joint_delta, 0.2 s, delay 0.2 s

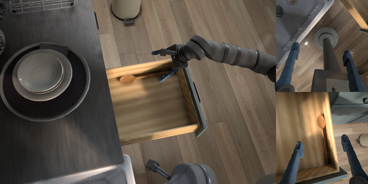R joints 69 48 -68 88 -131 79 -46, 686 -267 942, 43 22 -87, 81 -52 27, 109. L joints 104 39 -61 128 -113 144 -138, 308 144 1190, 0 0 -100, 0 -100 0, 124. Camera 379 309 2071, 23 -34 -91, -72 -69 7

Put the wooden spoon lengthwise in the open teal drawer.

R504500499501499505500515
